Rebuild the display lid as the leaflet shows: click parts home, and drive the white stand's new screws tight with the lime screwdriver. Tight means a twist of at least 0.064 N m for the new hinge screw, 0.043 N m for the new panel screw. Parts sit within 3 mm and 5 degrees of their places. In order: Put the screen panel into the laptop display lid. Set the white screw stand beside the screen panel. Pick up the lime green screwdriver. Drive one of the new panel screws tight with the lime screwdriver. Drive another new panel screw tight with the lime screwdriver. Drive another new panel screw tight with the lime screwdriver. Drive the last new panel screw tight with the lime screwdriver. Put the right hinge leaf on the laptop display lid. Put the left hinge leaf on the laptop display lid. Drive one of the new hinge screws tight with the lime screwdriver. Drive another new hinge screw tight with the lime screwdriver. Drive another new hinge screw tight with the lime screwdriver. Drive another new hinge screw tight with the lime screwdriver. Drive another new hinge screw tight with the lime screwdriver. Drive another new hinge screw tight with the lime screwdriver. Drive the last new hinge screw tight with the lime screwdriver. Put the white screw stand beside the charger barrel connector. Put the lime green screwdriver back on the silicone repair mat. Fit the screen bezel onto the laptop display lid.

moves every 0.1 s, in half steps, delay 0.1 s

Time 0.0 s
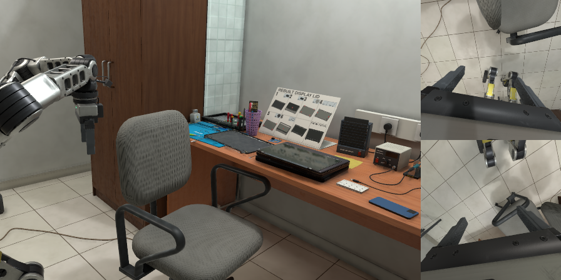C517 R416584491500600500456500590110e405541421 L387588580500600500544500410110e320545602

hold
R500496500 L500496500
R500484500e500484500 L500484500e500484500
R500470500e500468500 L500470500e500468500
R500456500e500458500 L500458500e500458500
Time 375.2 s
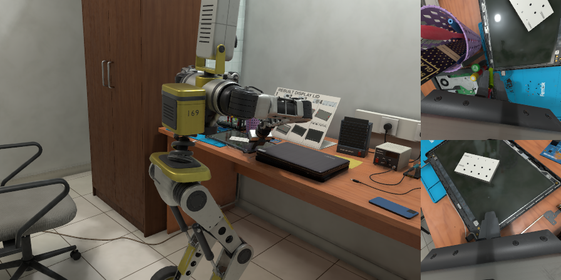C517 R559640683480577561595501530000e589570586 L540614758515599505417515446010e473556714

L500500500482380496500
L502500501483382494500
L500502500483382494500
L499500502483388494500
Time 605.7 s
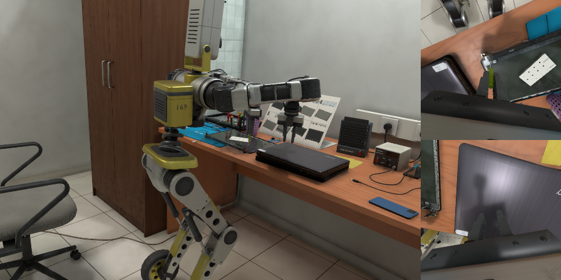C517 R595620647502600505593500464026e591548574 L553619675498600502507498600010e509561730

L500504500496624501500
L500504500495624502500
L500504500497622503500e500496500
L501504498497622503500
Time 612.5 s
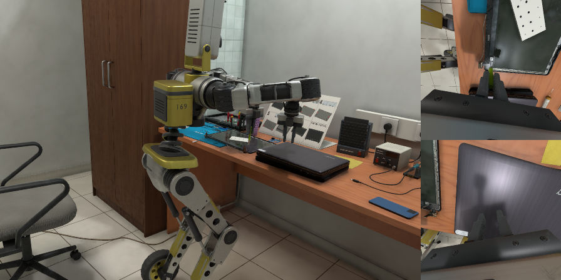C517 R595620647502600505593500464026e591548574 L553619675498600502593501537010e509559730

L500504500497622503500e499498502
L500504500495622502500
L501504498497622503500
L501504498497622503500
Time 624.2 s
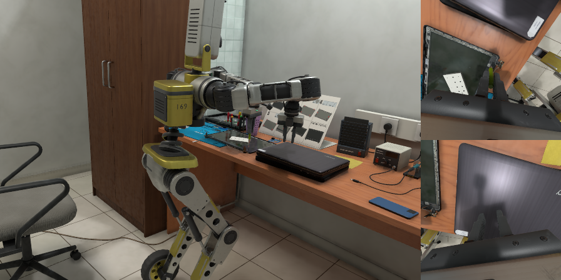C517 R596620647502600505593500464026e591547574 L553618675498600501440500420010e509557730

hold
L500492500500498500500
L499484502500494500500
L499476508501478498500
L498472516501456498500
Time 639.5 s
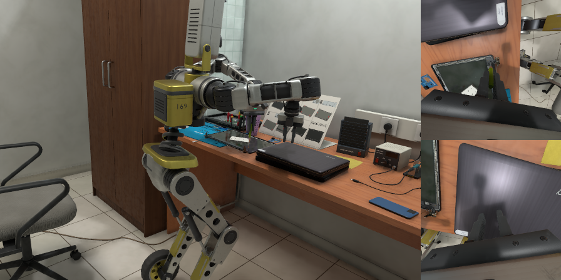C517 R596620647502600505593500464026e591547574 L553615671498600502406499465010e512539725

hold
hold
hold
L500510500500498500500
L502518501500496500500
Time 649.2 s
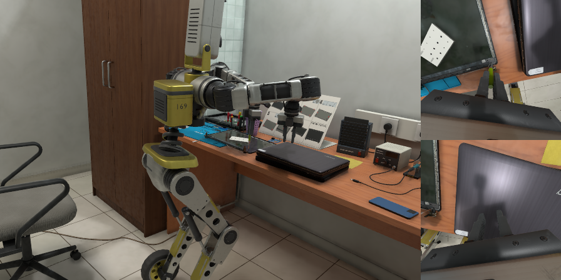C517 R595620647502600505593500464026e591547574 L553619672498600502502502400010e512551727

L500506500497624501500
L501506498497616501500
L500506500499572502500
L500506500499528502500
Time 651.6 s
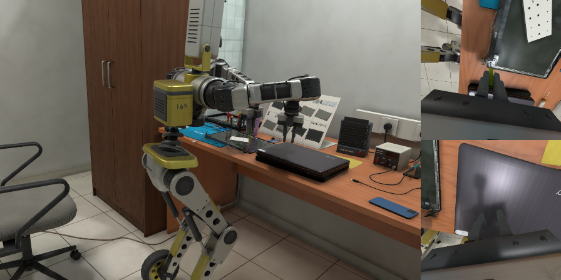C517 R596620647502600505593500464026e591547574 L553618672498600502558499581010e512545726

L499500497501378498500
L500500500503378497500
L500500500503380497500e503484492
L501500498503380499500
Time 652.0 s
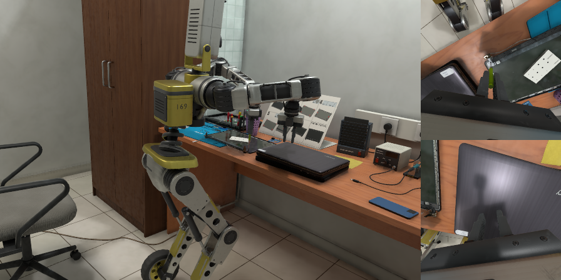C517 R596620647502600505593500464026e591547574 L553618671498600502472498596010e512543725

L500500500501380498500
L500500500503380499500
L500500500503380499500e501482492
L502500501503378497500
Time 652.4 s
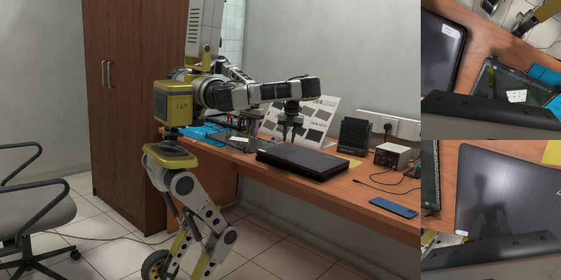C517 R596620647502600505593500464026e591547574 L553619671498600502404498528010e512540724

L502500501503378497500
L500502500503388499500
L500504500501430498500
L500506500500474500500
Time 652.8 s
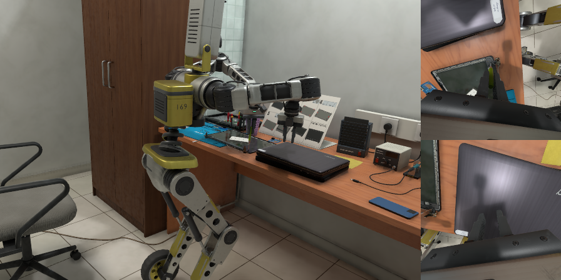C517 R596620647502600505593500464026e591547574 L553619671498600502406499465010e512537723

L500506500
L500506500500508500500
L498506499500550500500
L498506499497596501500
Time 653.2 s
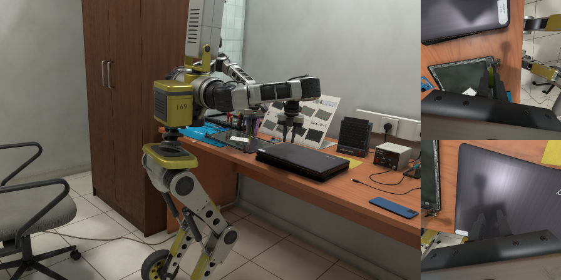C517 R595620647502600505593500464026e591547574 L553619671498600502403499477010e513538723

L500506500497618503500
L499506502497622503500e500514506
L497506501497624503500
L497506501497624501500
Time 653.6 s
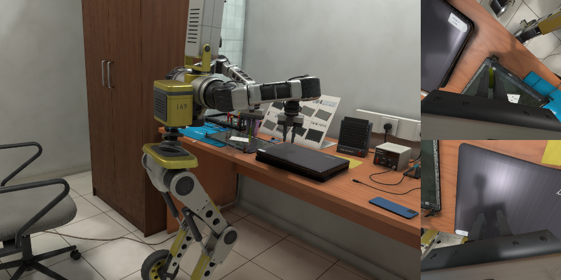C517 R595620647502600506593500464026e591547574 L553619671498600502420497560010e512541724

L499506502497624501500
L499506502497622503500
L499506502497622503500
L499506502497624501500e499508502
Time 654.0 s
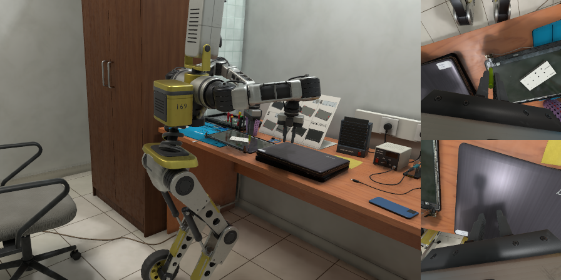C517 R595620647502600505593500464026e591547574 L553619671498600502498498600010e512544726

L499506502497624501500
L500506500497622501500
L500506500497622501500
L502506501497624503500
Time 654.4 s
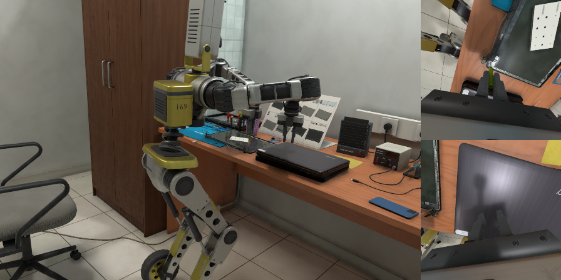C517 R595620647502600505593500464026e591547574 L553619672498600502577500564010e512546726

L501506503497624503500
L502506501497622503500e499506504
L500506500497622501500
L500506500497624501500
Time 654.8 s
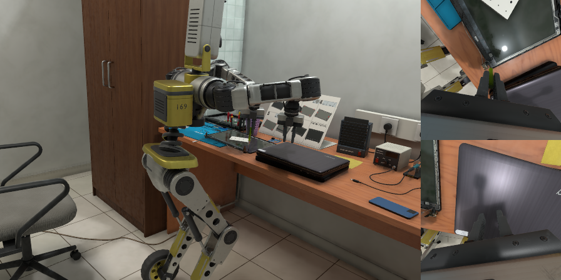C517 R595620647502600505593500464026e591547574 L553619672498600502598503480010e512547727

L500506500495624502500
L502506501497622503500
L500506500497622503500e499504502
L500506500497624503500
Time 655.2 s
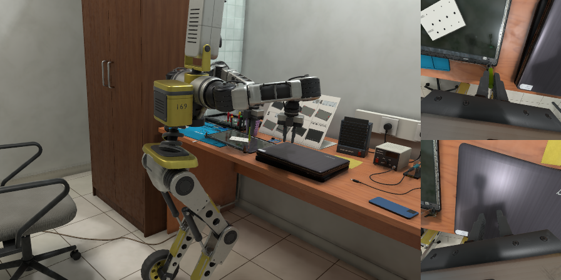C517 R595620647502600505593500464026e591547574 L553619672498600502545503411010e512549727

L500506500497624503500
L500506500497622503500
L500506500497622503500
L498506499497616501500
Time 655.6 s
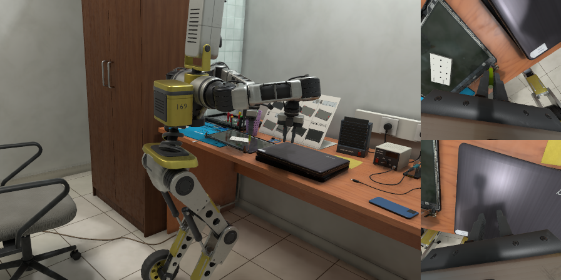C517 R595620647502600505593500464026e591547574 L553619672498600502458501409010e512551727

L498506499497574501500
L500506500499528502500
hold
L500506500500502500500
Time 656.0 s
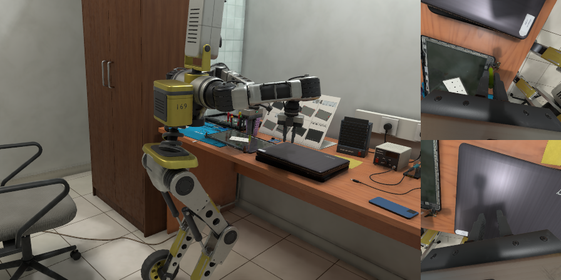C517 R595620647502600505593500464026e591547574 L553619671498600502431500427010e512551727

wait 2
L500500500
L500496500500492500500e497488501
L500496500501452498500
L500496500503406499500
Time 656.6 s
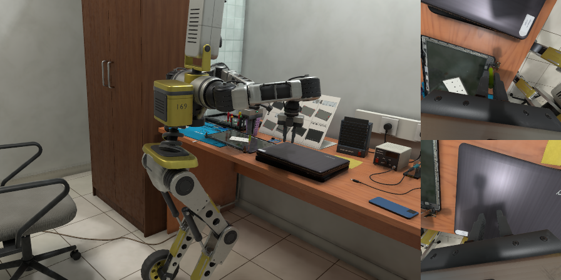C517 R596620647502600505593500464026e591547574 L553619672498600502437500423010e512550727

L499500502503384499500
L499500502503380497500
L500500500501380496500
L500500500501380496500e498488499
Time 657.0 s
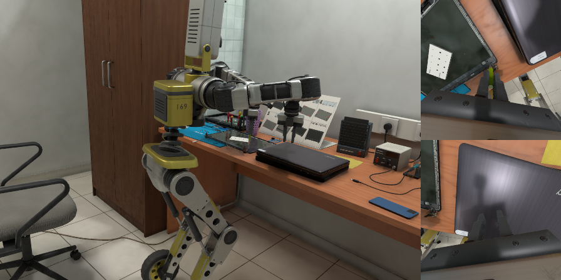C517 R596620647502600505593500464026e591547574 L553619672498600502516502401010e512549727

L499500502503380499500
L498500499503380499500
L498500499501378498500
L500500500501380496500
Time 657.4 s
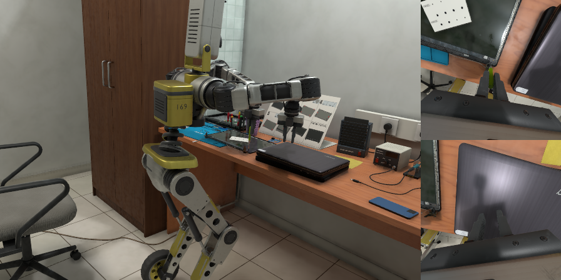C517 R596620647502600505593500464026e591547574 L553619672498600502587503451010e512547727

L500500500503380497500e501486496
L500500500503380499500
L500500500503378499500
L500500500503378499500
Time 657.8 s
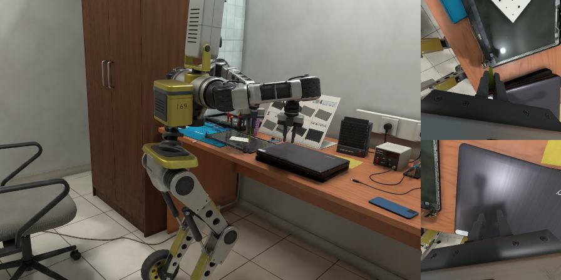C517 R596620647502600505593500464026e591547574 L553619672498600502593501538010e512545726

L499500497503380497500e499484497
L498500499503380497500
L500498500503380497500
L501500498501380498500
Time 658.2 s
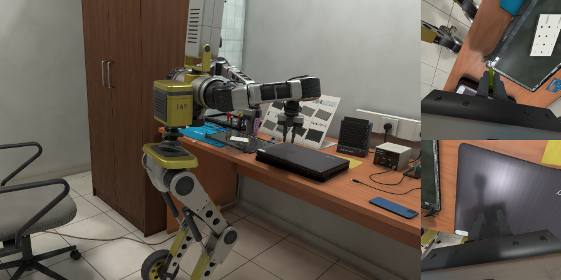C517 R596620647502600505593500464026e591547574 L553619672498600502528499596010e512543726

L501500498501380498500e499484496
L500500500503378499500
L502500501503378497500
L502500501503380497500
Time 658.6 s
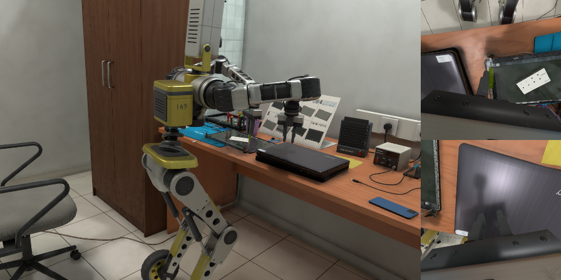C517 R596620647502600505593500464026e591547574 L553619671498600502442498581010e512540724

L500500500503380499500
L500500500503380499500
L500500500503380499500e502478490
L500502500503388499500
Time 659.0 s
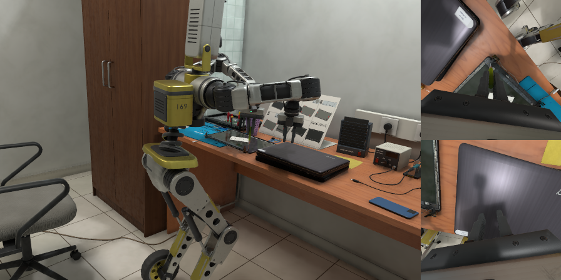C517 R596620647502600505593500464026e591547574 L553619671498600502400498506010e512536723

L500504500501428498500
L500508500
L500506500500496500500
L500506500500508500500
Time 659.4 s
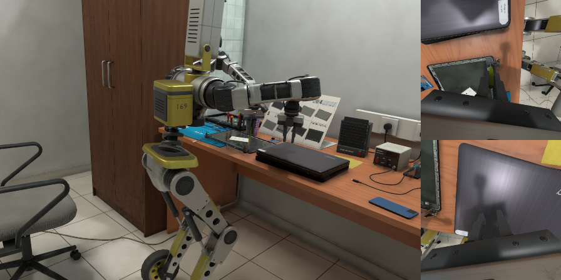C517 R595620647502600505593500464026e591547574 L553619671498600502407499463010e513535722

L500506500499550502500
L500506500497596501500
L500506500497618501500
L500506500497622501500
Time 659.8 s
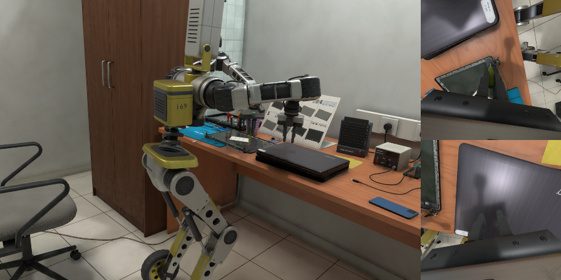C517 R595620647502600505593500464026e591547574 L553619671498600502400498508010e513538723

L500506500497624501500
L499506502497624503500e497514508
L499506502497624503500
L499506502497624501500
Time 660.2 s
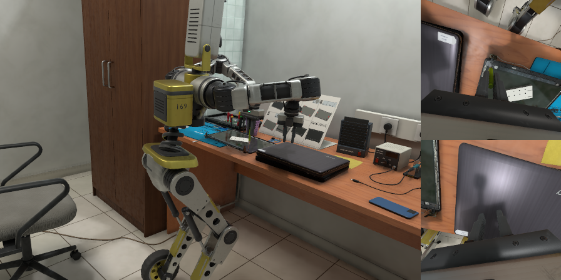C517 R595620647502600505593500464026e591547574 L553619671498600502445497583010e513541724

L499506502497622501500
L499506502497622503500
L499506502497624503500e498510506
L499506502497624501500
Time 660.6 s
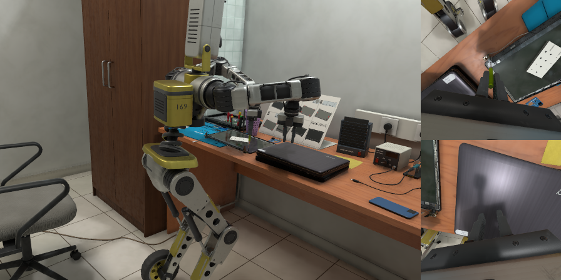C517 R596620647502600505593500464026e591547574 L553619671498600502531499595010e512544726

L500506500497622501500
L500506500497622503500
L502506501497624503500
L499506502497624503500e499508504
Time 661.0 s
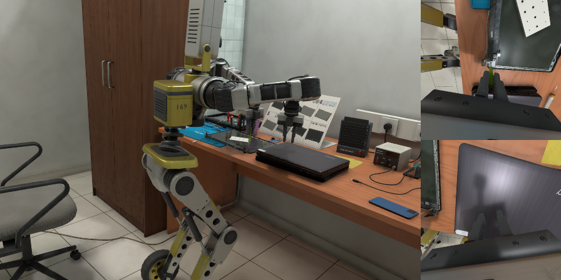C517 R596620647502600505593500464026e591547574 L553619672498600502594501535010e512546726

L499506502497624503500
L500506500497624503500
L500506500497622503500
L500506500497622503500
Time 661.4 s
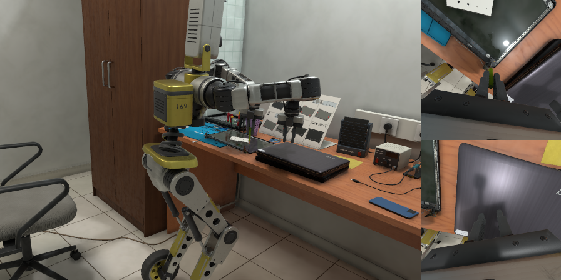C517 R595620647502600505593500464026e591547574 L553619672498600502585503448010e512548727

L500506500497624503500e499506502
L500506500497624503500
L500506500497622503500
L500506500497622501500
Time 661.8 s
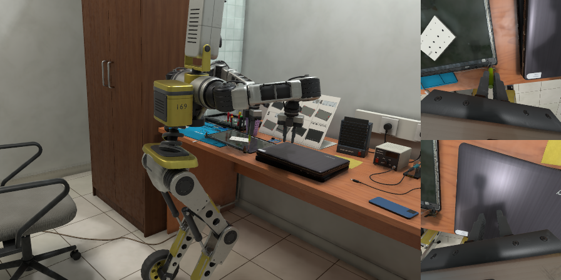C517 R595620647502600505593500464026e591547574 L553619672498600502513502401010e512549727

L500506500497624501500
L500506500497616501500e500502500
L500506500499574502500
hold
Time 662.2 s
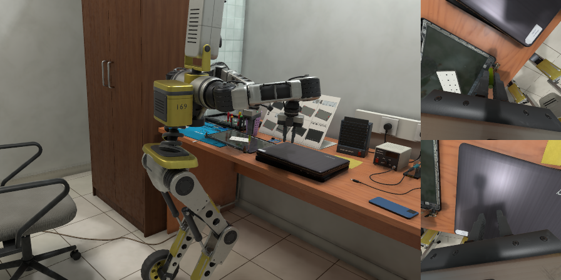C517 R595620647502600505593500464026e591547574 L553619671498600502435500424010e512550727

L500506500500506500500
hold
hold
L500500500
L500496500500494500500
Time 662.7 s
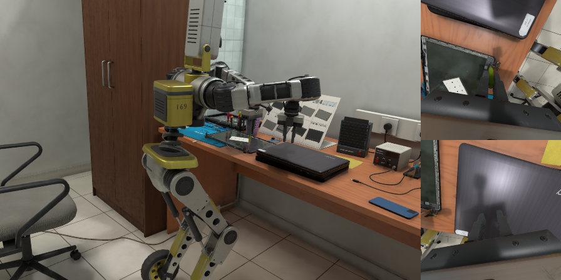C517 R596620647502600505593500464026e591547574 L553619671498600502431500427010e512549727

L499496502501452498500
L499496502501406498500
L499498502501384498500
L502500501503380499500
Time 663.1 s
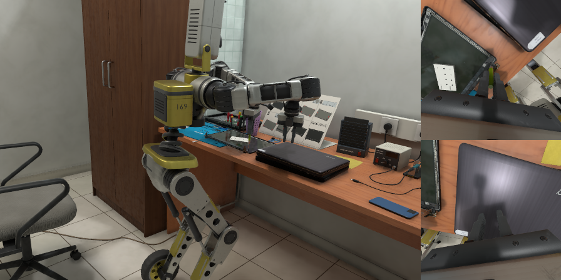C517 R596620647502600505593500464026e591547574 L553619672498600501482501402010e512549727

L500500500503380499500e501492498
L498500499503380497500
L498500499503380497500
L500502500501378498500e498488499
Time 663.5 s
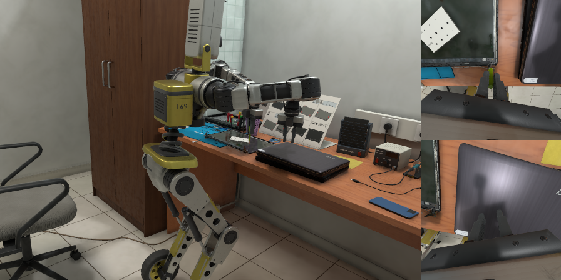C517 R596620647502600505593500464026e591547574 L553619672498600502566503425010e512548727

L500500500501378498500
L500498500503380499500
L498500499503380499500
L500500500503380497500
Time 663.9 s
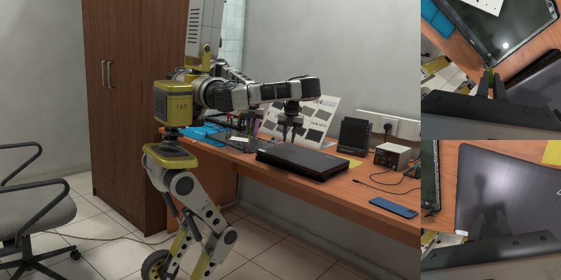C517 R596620647502600505593500464026e591547574 L553619672498600502600502505010e512545726

L500500500503380497500e502486494
L500500500503380497500
L500500500503378499500
L498500499501378498500
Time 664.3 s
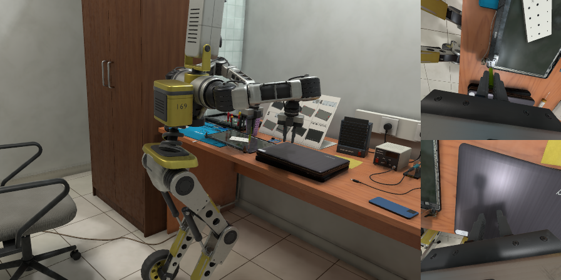C517 R596620647502600505593500464026e591547574 L553619672498600502558500581010e512543726

L500500500503380497500e499484496
L500500500503380497500
L501500498503380499500
L501500498503380499500
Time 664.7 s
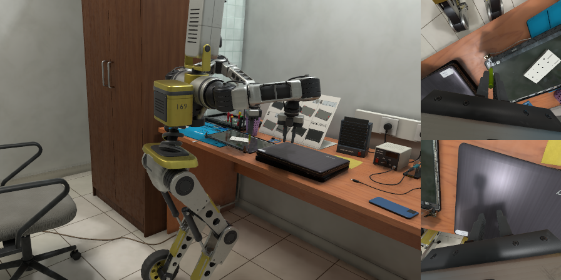C517 R596620647502600505593500464026e591547574 L553619671498600502473498596010e512540725

L503500499503380497500e501480492
L500500500503378497500
L500500500503378499500
L500500500501380498500
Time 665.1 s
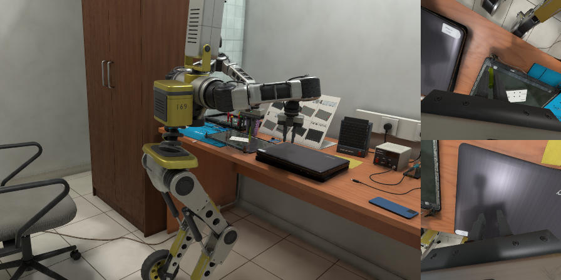C517 R596620647502600505593500464026e591547574 L553619671498600502407497538010e513537723

L500500500501380496500e500478489
L500502500503388499500
L500504500502430501500
L502506501500474500500
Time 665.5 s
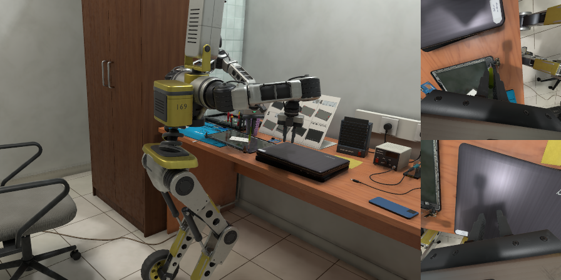C517 R596620647502600505593500464026e591547574 L553619671498600502407499464010e513533721

L500506500
L500506500500508500500
L500506500500550500500
L500506500497596501500
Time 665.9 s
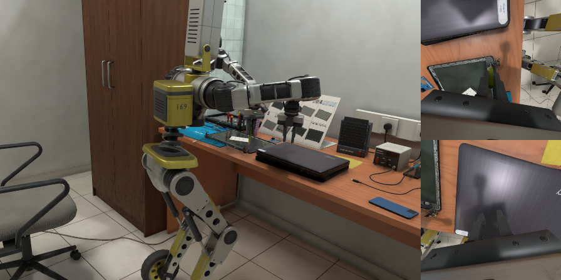C517 R595620647502600505593500464026e591547574 L553619671498600502403498477010e513534721

L500506500497618501500
L500506500497622501500
L499506502497624501500
L499506502495624502500e497514509
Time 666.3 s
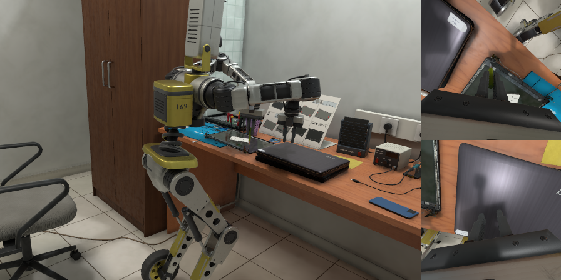C517 R595620647502600505593500464026e591547574 L553619671498600502428497569010e513538723

L499506502497624503500
L498506499497622501500
L497506501497622501500
L499506502497624503500
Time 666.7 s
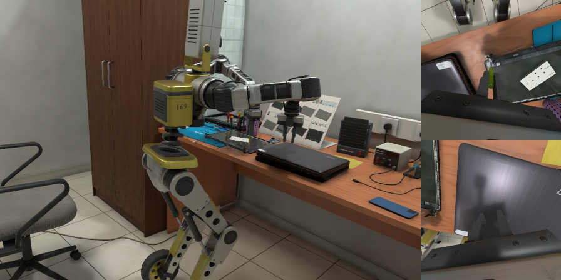C517 R595620647502600505593500464026e591547574 L553619671498600502497498600010e512541724

L499506502497624503500
L499506502497622503500e497512508
L499506502497624503500
L500506500497624503500
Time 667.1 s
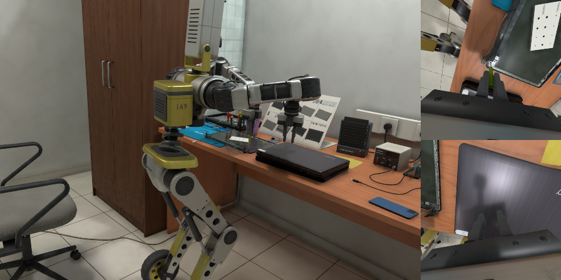C517 R595620647502600506593500464026e591547574 L553619672498600502577500564010e512544726

L500506500497624503500
L499506502497624501500e499508502
L499506502497624501500
L499506502499622504500
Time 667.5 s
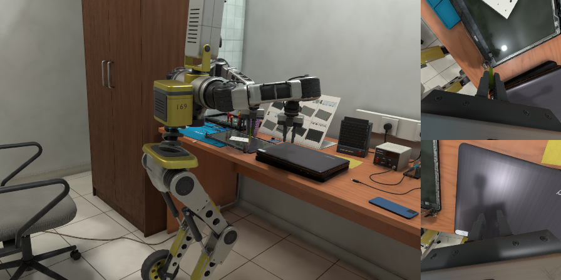C517 R595620647502600505593500464026e591547574 L553619672499600502598502479010e512546726

L499506502499622504500
L500506500497622503500
L500506500497622503500e503508499
L500506500497624501500
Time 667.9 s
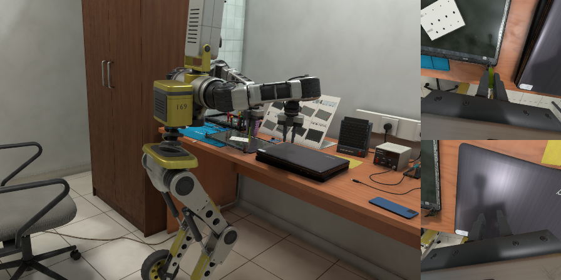C517 R595620647502600505593500464026e591547574 L553619672498600501545502411010e512548727

L500506500497624501500
L500506500497622501500
L500506500499622504500
L500506500499614502500e503502497
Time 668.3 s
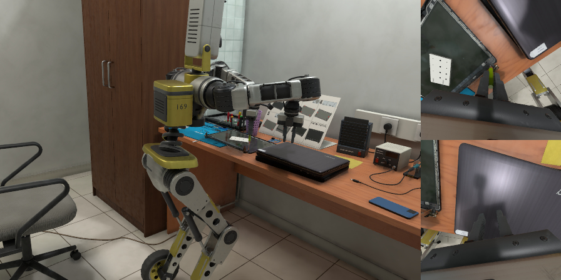C517 R595620647502600505593500464026e591547574 L553619671498600502457501410010e512550727

L500506500499572502500
hold
L499506502500506500500
hold
